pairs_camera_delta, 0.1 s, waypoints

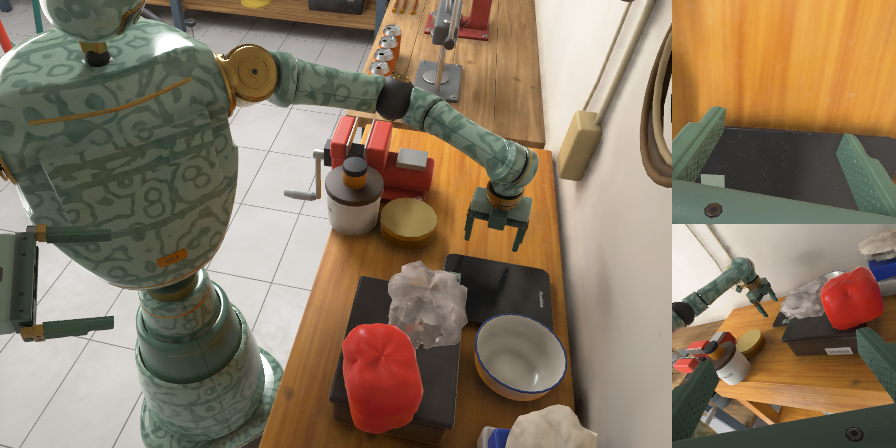R -292 67 651, 92 -3 40, 22 87 -45, 110. L 332 33 1110, 4 68 73, 94 23 -27, 89. Camera 878, 1 -70 -72

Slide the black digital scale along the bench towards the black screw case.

R: position x=+0 y=+0 z=+0 | L: position x=+13 y=+1 z=-23 rotation rx=+6.0 ry=+22.9 rz=+10.1
